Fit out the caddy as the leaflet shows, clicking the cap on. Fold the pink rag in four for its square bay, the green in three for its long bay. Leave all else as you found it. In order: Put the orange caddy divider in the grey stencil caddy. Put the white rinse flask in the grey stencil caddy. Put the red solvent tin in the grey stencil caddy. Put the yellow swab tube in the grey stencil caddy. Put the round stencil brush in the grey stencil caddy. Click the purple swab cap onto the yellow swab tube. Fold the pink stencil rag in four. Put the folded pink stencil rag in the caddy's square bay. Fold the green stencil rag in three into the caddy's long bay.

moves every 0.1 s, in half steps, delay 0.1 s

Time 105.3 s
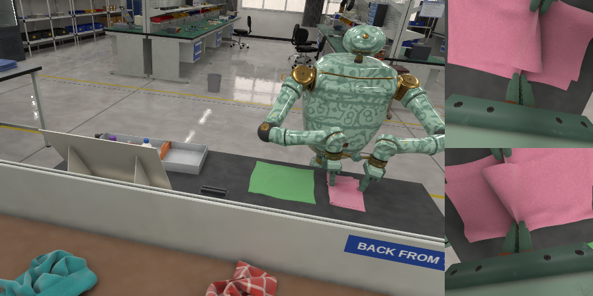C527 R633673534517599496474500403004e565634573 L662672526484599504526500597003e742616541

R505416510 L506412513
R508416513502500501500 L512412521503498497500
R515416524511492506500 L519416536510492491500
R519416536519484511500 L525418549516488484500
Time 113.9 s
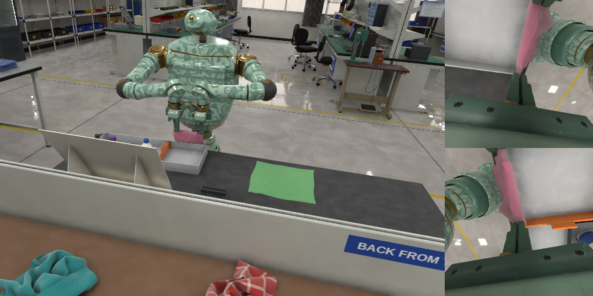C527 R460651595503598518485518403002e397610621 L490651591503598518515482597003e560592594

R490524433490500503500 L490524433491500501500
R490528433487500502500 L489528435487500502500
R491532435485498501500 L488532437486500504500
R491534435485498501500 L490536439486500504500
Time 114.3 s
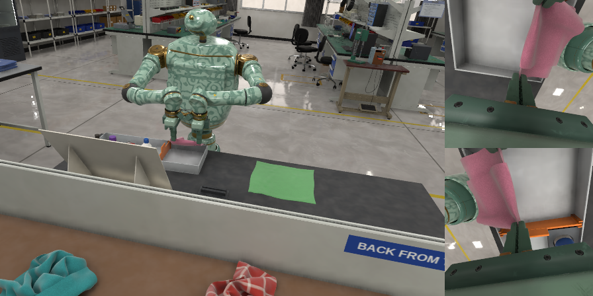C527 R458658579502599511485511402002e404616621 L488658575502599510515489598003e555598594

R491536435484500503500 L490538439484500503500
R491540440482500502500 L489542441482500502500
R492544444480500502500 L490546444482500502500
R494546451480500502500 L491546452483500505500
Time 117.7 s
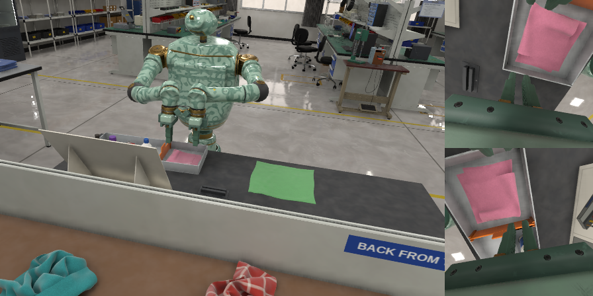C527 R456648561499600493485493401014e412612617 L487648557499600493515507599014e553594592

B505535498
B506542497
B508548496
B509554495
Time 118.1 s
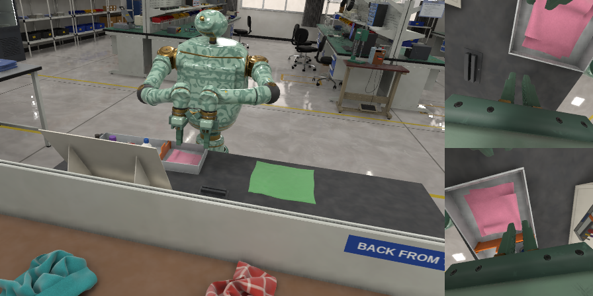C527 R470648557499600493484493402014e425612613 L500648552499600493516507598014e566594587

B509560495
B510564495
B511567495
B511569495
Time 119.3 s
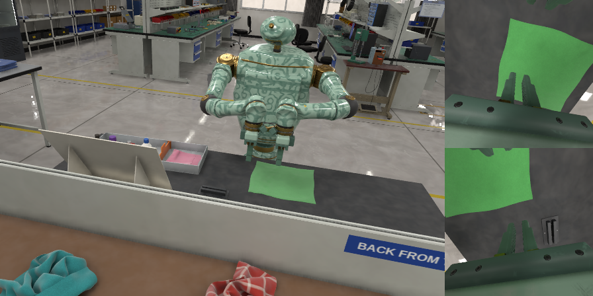C527 R543648530499600493479493402014e501612588 L573648524499600493520507598014e641594556

B507547496
B506541497
B505534498
B504526498
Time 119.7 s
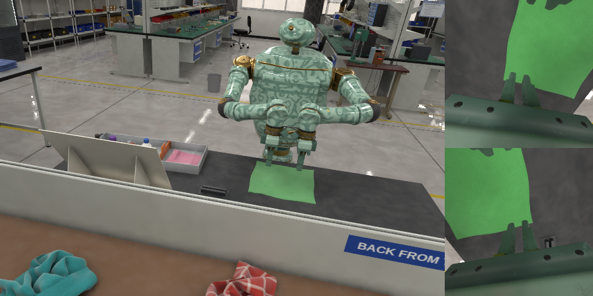C527 R562648523499600493478493403014e520612582 L591648517499600493521507597014e659594548

B503517499
B502509499
hold
hold
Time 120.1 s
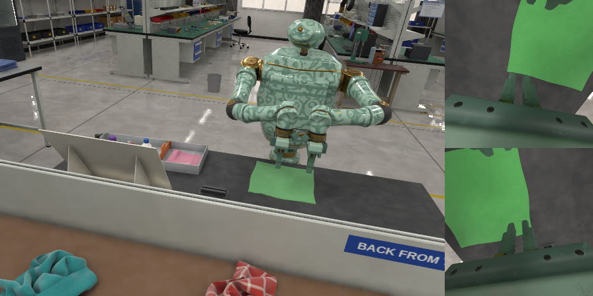C527 R569648520498600493478493403014e528612579 L598648513499600493522507597014e666594544

hold
hold
R483500524503500499511 L516502516502500501511
R463504546504500499526 L532506530504500499526
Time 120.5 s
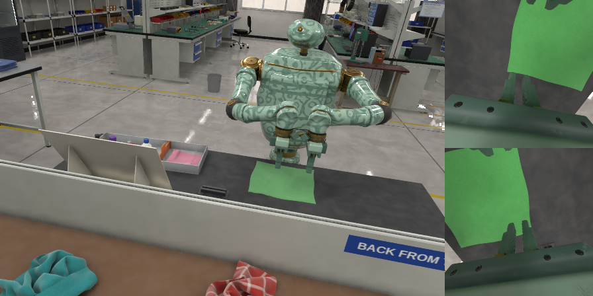C527 R568648520499600493478493403014e528612579 L598648514499600493522507597014e666594544

R450520563507502498500 L540522542507502498500
R447536566509502499500 L544540543507502498500
R455550556509500499500 L537548534507500498500
R469548540507500498500 L524542523507500498500
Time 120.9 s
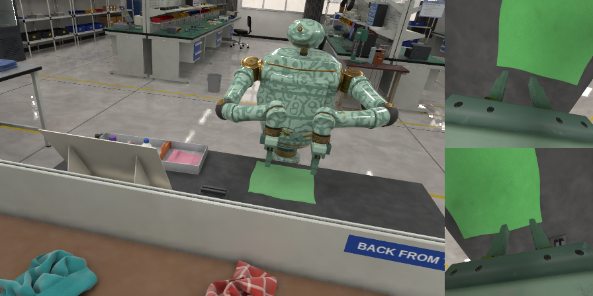C527 R558654533499600497477497403040e512618588 L607654522499600497523503597040e677598546

R484530522 L512526513
hold
R499500502
hold
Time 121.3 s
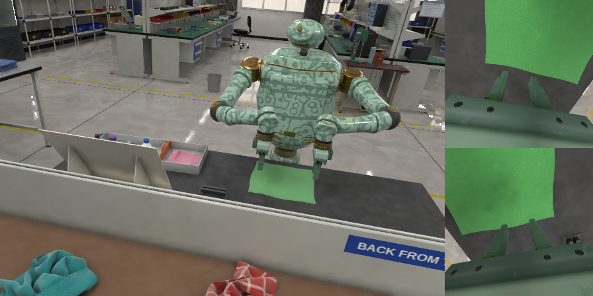C527 R555659537500600500477500403040e510620591 L609659524500600500523500597040e678600547

R499504502 L497502501
R497520501e507520509 L494520500
R494540500500502500500e514534515 L490542499500502500500
R491556501 L486556497500504500500
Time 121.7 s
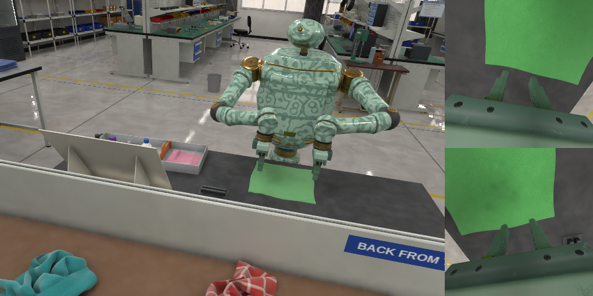C527 R554661537500600500477500403040e511622592 L609661524500600500523500597040e678601547

R491560501500502500500 L486560497
R495554502 L492552499
R497544501 L496544501
R502532501 L500534500
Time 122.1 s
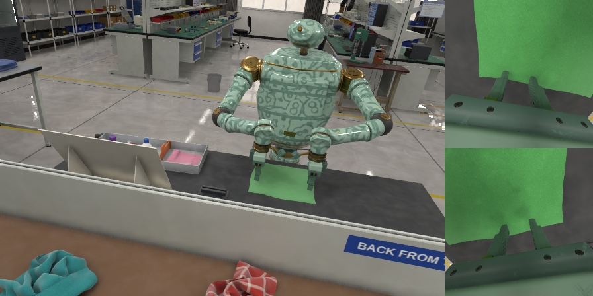C527 R553673537500600501476501403040e513629596 L606673524500600501525499597040e674608548

R500522500 L500524500
R499512502 L500510500
R499510502500500500490 L500506500500500500490
R499512502500500500490 L500506500500500500490
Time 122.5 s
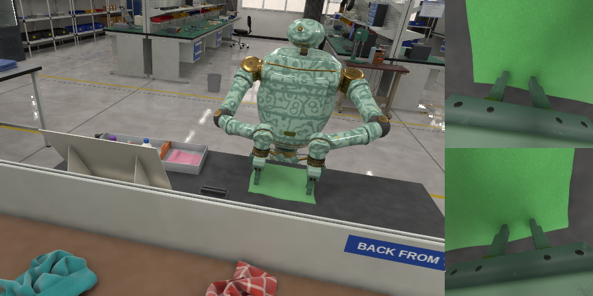C527 R553677537500600500476500403040e515631597 L606678524500600500524500597040e673611549

R498510499500500500490 L500506500500500500490
R498510499500502500490 L500508500500500500490
R498510499499502502490 L500506500500500500490
R498510499499500502490 L500506500500500500490
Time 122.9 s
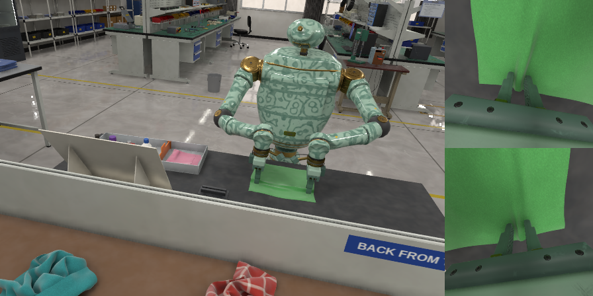C527 R553677537500600500475500403020e515631597 L606678524500600500525500597017e673611549

R498510499500500500493 L501506498500500500492
R498510499500500500494 L501506498500500500494
R498510499500500500495 L501506498500500500495
hold
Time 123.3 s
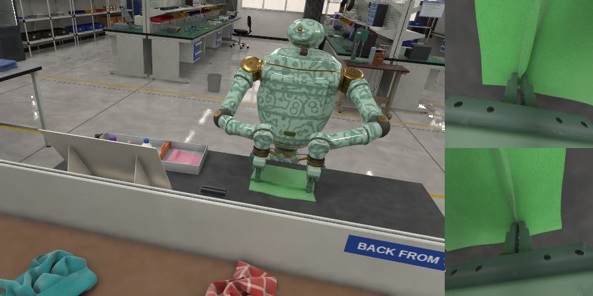C527 R553677537500600500476500403003e515631597 L606678524500600500525500597008e673611549

hold
hold
R496482499 L501478498
R496450499 L501446498
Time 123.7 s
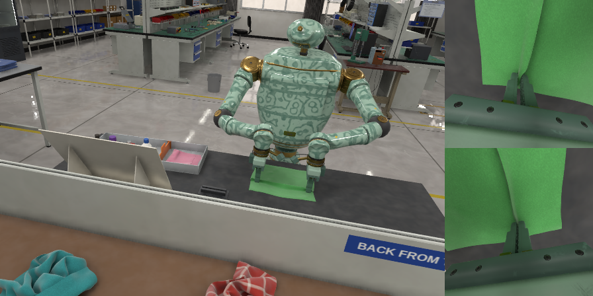C527 R553677538500600500475500403002e514631597 L606677524500600500525500597008e673610549

R500422500 L500418500
R501410504 L501410504
R500408506e480444474 L502408505
R500410506 L502410507
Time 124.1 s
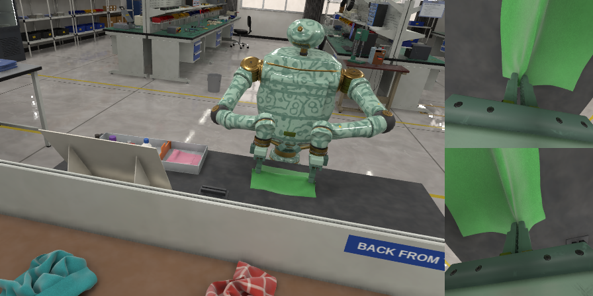C527 R553663537500600499476499403002e510624593 L606663524500600499524501597008e675603547

R501410515 L505410517
R504408525 L507410528
R508410537 L511410540
R511412546 L513414547502498501500
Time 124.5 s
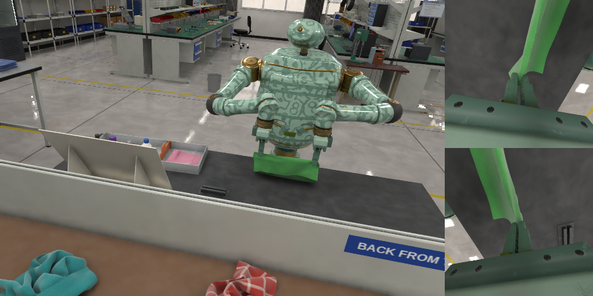C527 R554642541500600499476499403002e503605588 L607641528500600499524501597008e678587545

R513416553 L517418555
R512418555504498501500 L517420559
R513426553 L516428557501498498500
R511438546 L513440547
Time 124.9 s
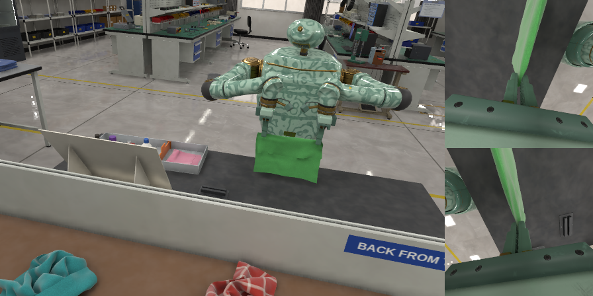C527 R556626550500600499477499403002e499592588 L610626537499600499523501597008e682577546

R505464529 L507466528
R500486511 L503488510503500499500
hold
hold
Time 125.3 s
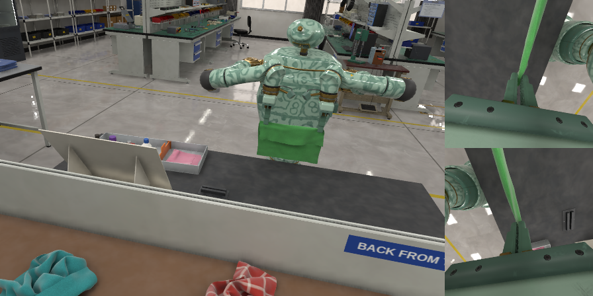C527 R558618556500600500477500403002e497583589 L612618544500600499523501597008e684570547

L501498503
hold
B500498500
B500494500
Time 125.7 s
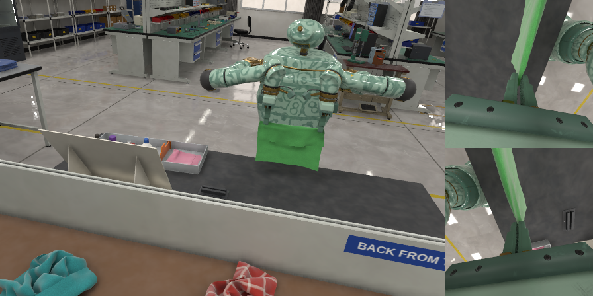C527 R558618556500600500477500403002e497583589 L612618544500600500523500597008e684569547

B499489501
B498485501
B498481501
B498476501
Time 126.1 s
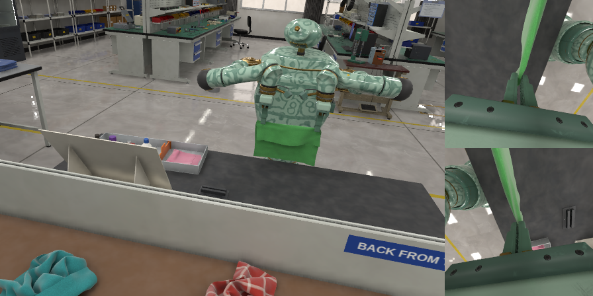C527 R554618557500600500477500403002e493583590 L608618545500600500522500597008e680569549

B498472502
B498468502
B497464502
B496461502
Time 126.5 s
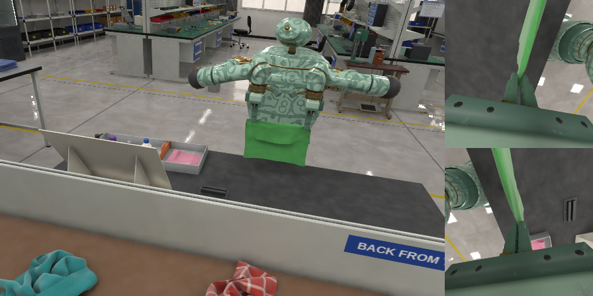C527 R543618561500600500478500402002e482583593 L597618549500600500522500598007e669569552

B496457502
B496454503
B496451503
B496449503
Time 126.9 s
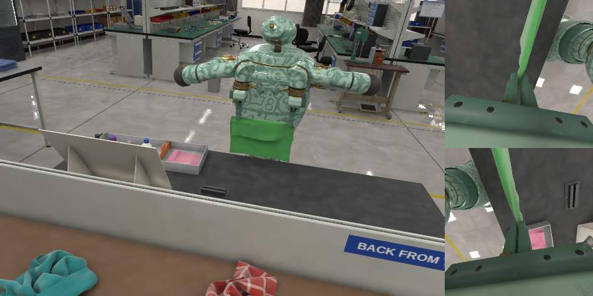C527 R524618567500600500479500402002e461583599 L578618555500600500521500598007e648569560

B496446503
B495443503
B495442504
B495440504
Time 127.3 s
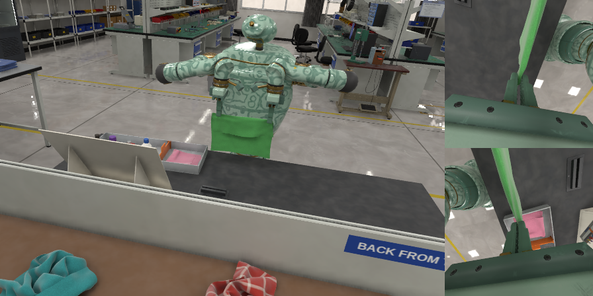C527 R505618572500600500479500402002e444583603 L560618561500600500520500598007e631569566

B495439503
B495438503
B495437504
B495436504
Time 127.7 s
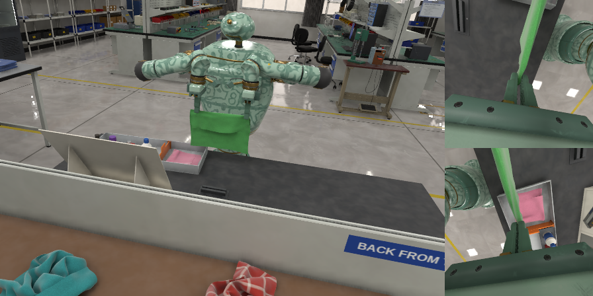C527 R481618579500600500480500402002e420583609 L535618568500600500519500598007e607569574

B495436503
B494436503
B494437504
B495438504
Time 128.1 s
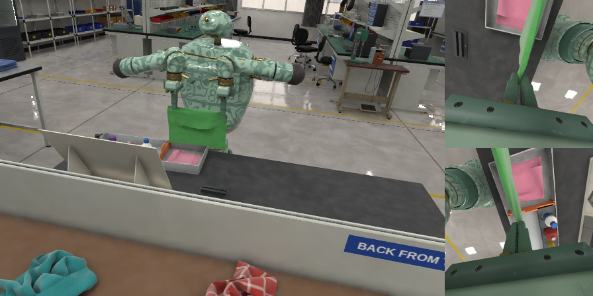C527 R452618587500600500482500402002e387583617 L507618577500600500518500598007e576569585

B495439504
B495440503
B495442503
B495444503
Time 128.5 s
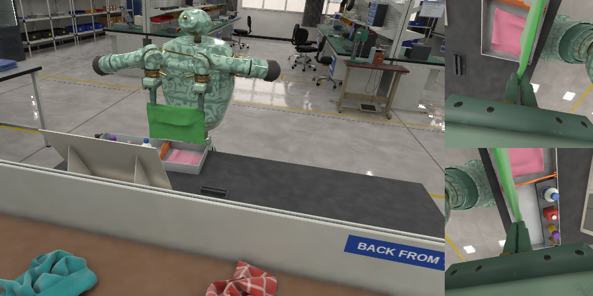C527 R428618593500600500483500402002e363583623 L483618584500600500517500599007e552569592

B496446503
B496449503
B496451503
B496454503
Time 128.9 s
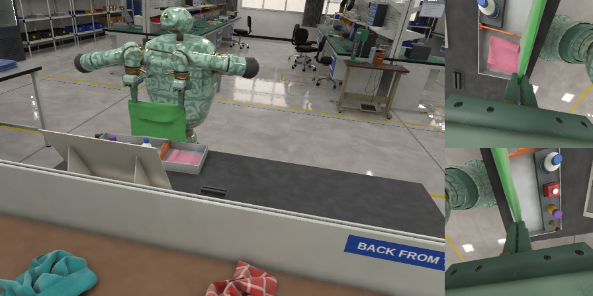C527 R409618598500600500483500401002e347583626 L464618589500600500516500599007e536569597

B496458503
B497462502
B497465502
B497468502
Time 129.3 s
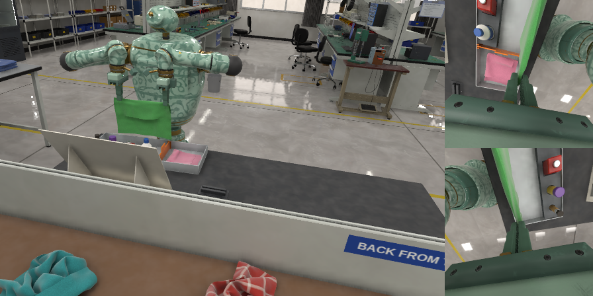C527 R392618602500600500484500401002e330583630 L447618594500600500516500599007e519569602

B498472501
B498477501
B498481501
B499485501
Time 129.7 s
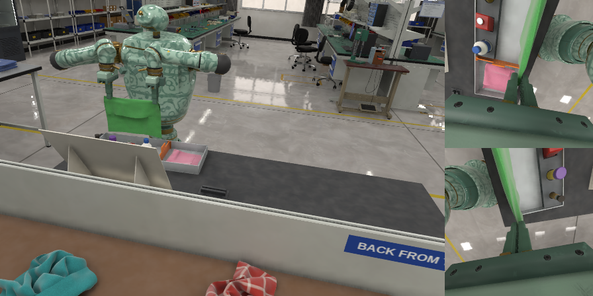C527 R381618605500600500485500401002e318583632 L435618597500600500515500599007e507569605

B500490501
B500494500
hold
hold
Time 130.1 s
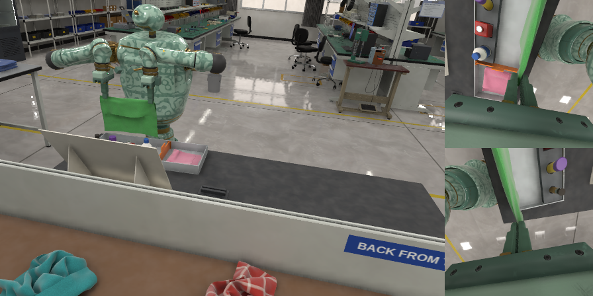C527 R376618606500600500485500401002e313583633 L431618598500600500515500599007e503569607

hold
hold
hold
hold
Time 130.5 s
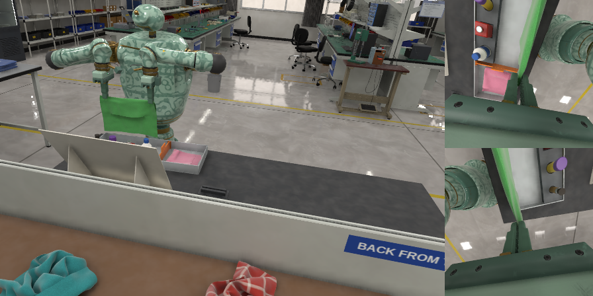C527 R376618606500600500485500401002e313583633 L431618598500600500515500599007e502569607

hold
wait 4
R510524501 L510524501
R520548503 L521548501
R523564500498498499500 L526564498498500499500
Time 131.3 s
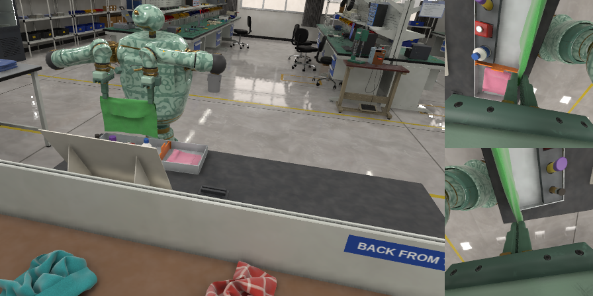C527 R378621606500600500485500401002e315587632 L432621598500600500515500599007e505573607

R520566492496498501500 L522564493496500501500
R509562475491500501500e516564502 L509560475491500501500
R499552455485500501500e515566505 L499552455485500501500
R493546442482500502500e514562507 L493546442482500502500
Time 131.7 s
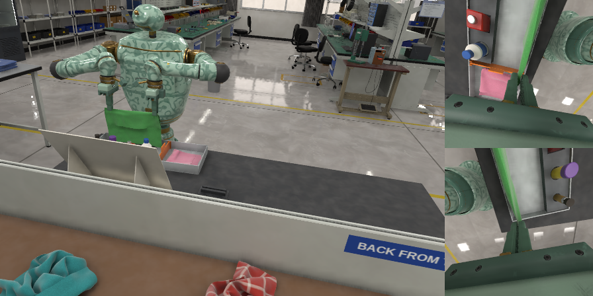C527 R381633604499600497485497401002e317596632 L435633595499600497515503599007e507581607

R490544437482498502500 L490542437484500503500
R491544440484498503500 L490542437484500503500
R491546442484500503500 L491546440484500503500
R494550445482500502500 L491550446484500503500
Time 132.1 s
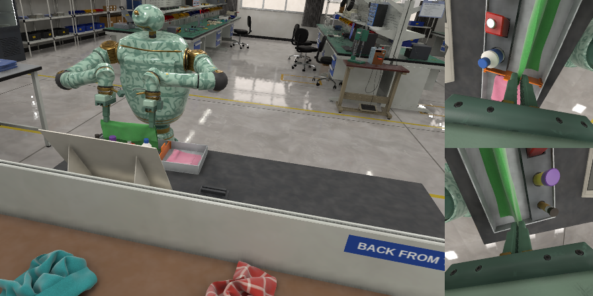C527 R379644589498599485486485402002e322612634 L433645581498599484515516598007e505592607

R494554456485500501500e524564521 L494554456487500502500
R500556489 L498554489491500501500
R504556525 L502552524
R506550549 L507550547500500500500
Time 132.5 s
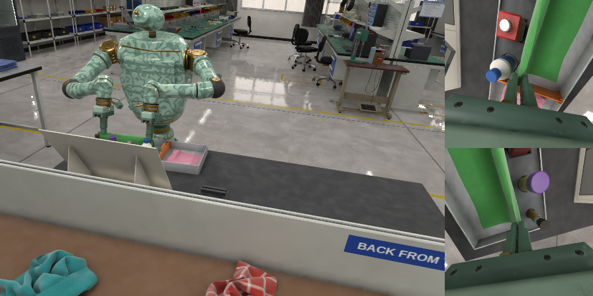C527 R378655583497598479485478403002e325621637 L432655575497598478515522596007e504598607

R507546558502500501500 L511548555
R507548558504498499500 L508548556504500499500
R508548556504500499500 L508548556
R507546551504500499500 L507546551503500499500
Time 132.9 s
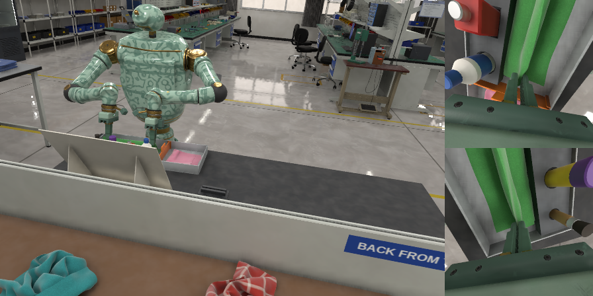C527 R379667595497598479486479403002e322629646 L434667587497598479515521597007e507606611

R508540545e498530529 L507540547503500499500
R503526529 L505524529
R500508511502500501500 L502508511502500501500
hold
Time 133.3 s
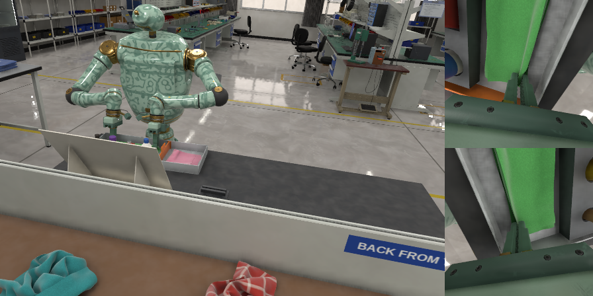C527 R381674603497598480485480403002e322633650 L435674594497598481515520597007e508609612

R500500500
hold
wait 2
R497500501
hold
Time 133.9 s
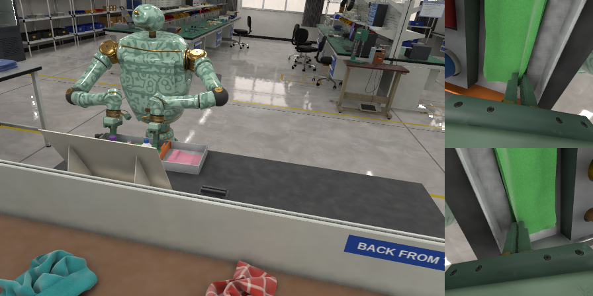C527 R381674603497598481485481403002e322633650 L435674595497598481515519597007e508609613

hold
R500498500
hold
R500500500500500500512 L501500498500500500507
R499500497
L499498497
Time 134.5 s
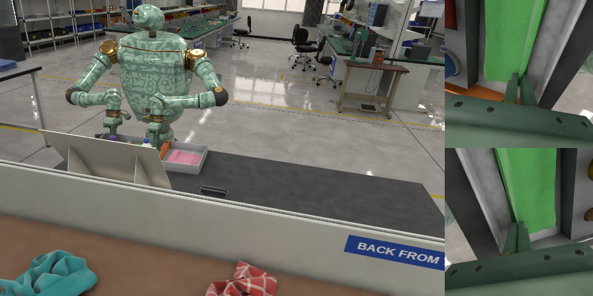C527 R380674603497598481485481403005e322633650 L435674594497598481515519597013e508609613

hold
R500484500 L500486500
R500460500 L501462503
R499440502 L499440502
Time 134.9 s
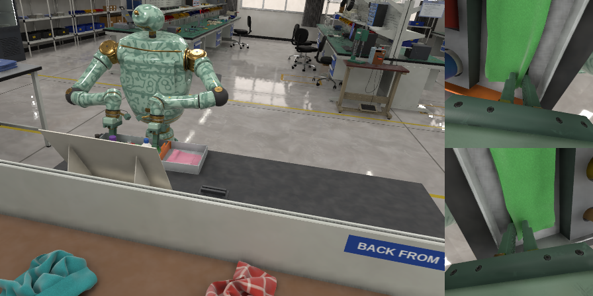C527 R380673602497598481485481403014e322633649 L435673594497598481515519597014e508609612

R499430502 L500428500
R499426502 L500424500
R501424503 L501422503
R502422511506500500515 L502422513507500498515
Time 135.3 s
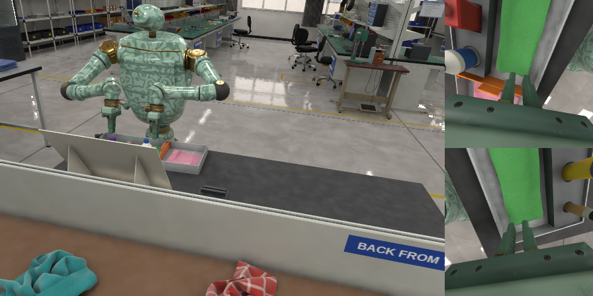C527 R380657602497598481486481403014e318620641 L435657594497598481515519597014e509597609

R503418527518502498500e489420464 L503420529516500497500
R504422537524502498519e492418470 L504422537523500495530
R504430542527500497500e492424476 L505430540527500497500
R503450533522500497500 L503450533522500497500
